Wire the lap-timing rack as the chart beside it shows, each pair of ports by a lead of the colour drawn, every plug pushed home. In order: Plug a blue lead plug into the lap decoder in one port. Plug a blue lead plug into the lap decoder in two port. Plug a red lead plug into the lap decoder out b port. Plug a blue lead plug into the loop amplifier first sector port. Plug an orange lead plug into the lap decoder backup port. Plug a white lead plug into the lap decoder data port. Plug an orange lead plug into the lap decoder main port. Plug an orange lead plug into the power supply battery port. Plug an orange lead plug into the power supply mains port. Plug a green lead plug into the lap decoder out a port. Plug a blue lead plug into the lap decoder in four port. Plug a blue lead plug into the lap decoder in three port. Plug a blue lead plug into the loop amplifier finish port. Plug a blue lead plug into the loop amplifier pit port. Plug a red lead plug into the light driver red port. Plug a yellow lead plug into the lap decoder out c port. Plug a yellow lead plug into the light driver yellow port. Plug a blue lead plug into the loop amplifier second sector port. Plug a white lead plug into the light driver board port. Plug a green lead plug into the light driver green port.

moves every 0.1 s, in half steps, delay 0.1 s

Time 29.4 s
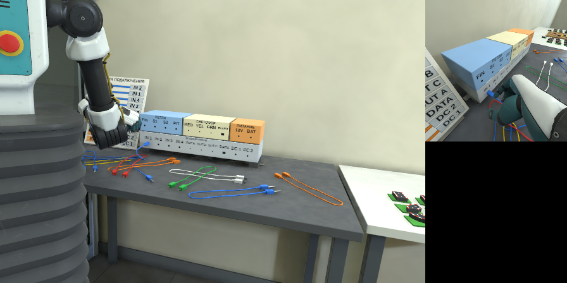C513 R416571574494582557599500510016t515525624i515569626m507543574r490541566l479539560e423553474

R459506492498442499500
R464510492498440499500
R465510493500440500500
R470510493501442503500
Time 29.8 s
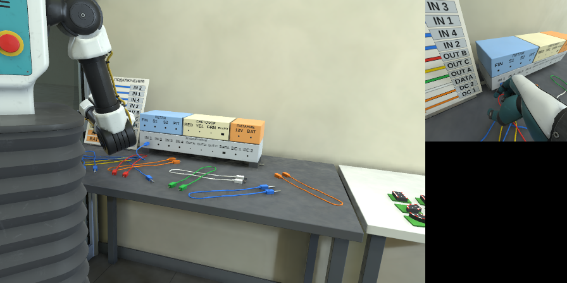C513 R408572573475583549589500546016t515525624i515569626m507543574r490541566l479539560e430554467

R474510493501442503500
R480508491501440503500
R482506491501440503500
R487506491501442503500
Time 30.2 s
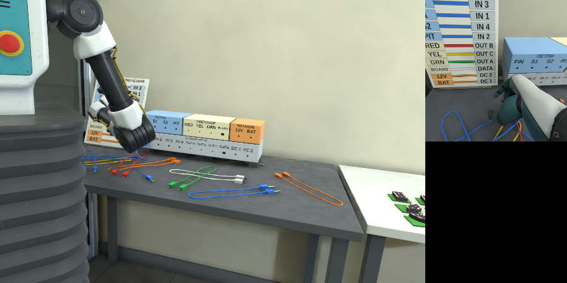C513 R401575571454583532557500582016t515525624i515569626m507543574r490541566l479539560e445551464

R490506490503442504500
R493506487502442505500
R496506486500442504500
R499506486500444504500
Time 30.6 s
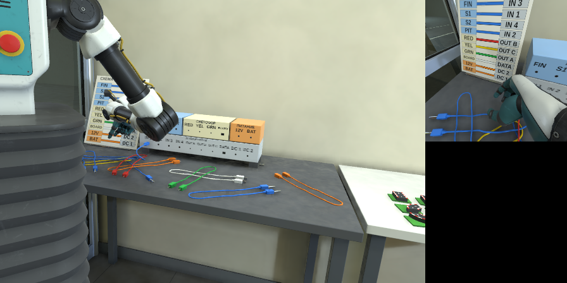C513 R398577567442581510518500598016t515525624i515569626m507543574r490541566l479539560e461541467

R500504487500446504500
R501504485498448504500
R501504482498450504500
R500506479498448504500
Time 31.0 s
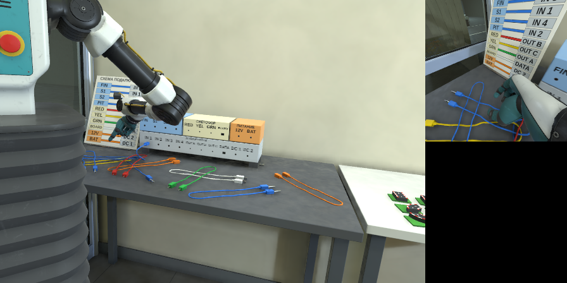C513 R398579563441580487479500598016t515525624i515569626m507543574r490541566l479539560e470530474

R499506477498446504500
R497504476498442504500
R495504472499440502500
R493506467497440501500
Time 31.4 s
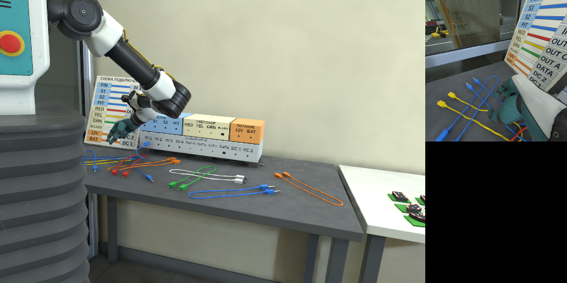C513 R398581557449578464443500582016t515525624i515569626m507543574r490541566l479539560e469526482

R492508464497440501500
R491508461499440502500
R489510460500440500500
R489512458501440498500
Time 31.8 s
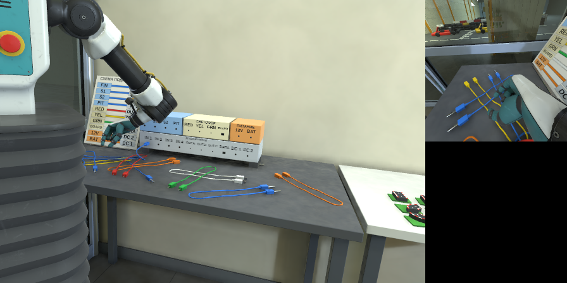C513 R397583549467577446414499551016t515525624i515569626m507543574r490541566l479539560e458531488

R485512456501440498500
R486512454501442498500
R485514451501440498500
R488510459501448498500
